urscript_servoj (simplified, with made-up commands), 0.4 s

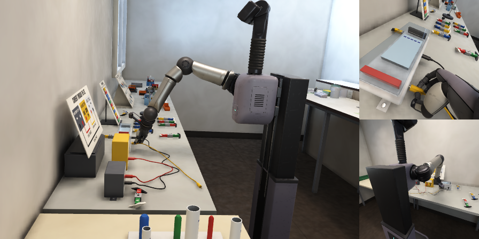R joints 112 13 13 86 96 35 -2, 570 -216 37, 46 24 -86, -16 -93 -34, 0, tips 11 29 90, 16 47 91, 5 36 54, -8 32 50. Torso joints 828. Base. Camera 521 1433 568, -10 -97 -23, -99 9 6
servoj([1.9469, 0.2211, 0.2194, 1.4990, 1.6713, 0.6104, -0.0379])
rq_move(254)
set_thumb([0.011, 0.029, 0.090])
set_index([0.016, 0.047, 0.091])
set_middle([0.005, 0.036, 0.054])
set_ring([-0.008, 0.032, 0.050])
set_torso([0.828])
set_base([0.000, 0.000, 0.0000])

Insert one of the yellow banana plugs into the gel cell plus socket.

servoj([1.9277, 0.2234, 0.2398, 1.4523, 1.7068, 0.6352, -0.0728])
rq_move(253)
set_thumb([0.018, 0.049, 0.078])
set_index([0.020, 0.029, 0.078])
set_middle([0.005, 0.037, 0.053])
set_ring([-0.008, 0.033, 0.049])
set_base([0.000, 0.000, 0.0003])
